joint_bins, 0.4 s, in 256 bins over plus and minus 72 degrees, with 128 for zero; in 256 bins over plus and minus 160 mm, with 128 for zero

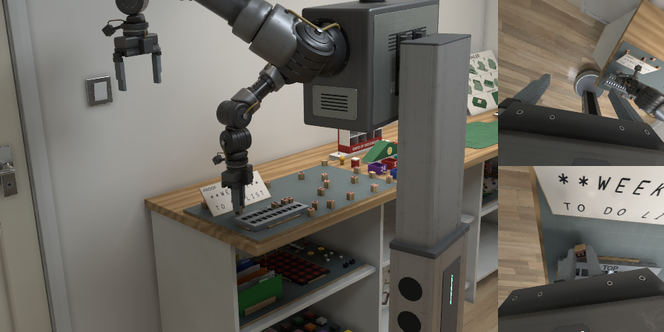R joints 76 -8 -123 66 -57 -1 -21, 496 1 50, 0 0 -100, 15 -99 0, 19. L joints 130 27 -127 89 -75 35 145, 564 289 472, 0 0 -100, 0 -100 0, 110. Torso joints 882. Base. Camera -715 1408 750, 61 -74 -30, -78 -63 -4

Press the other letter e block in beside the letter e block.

137 134 125 151 131 125 106 23 128 128 128 128 128 128 128 255 128 128 128 128
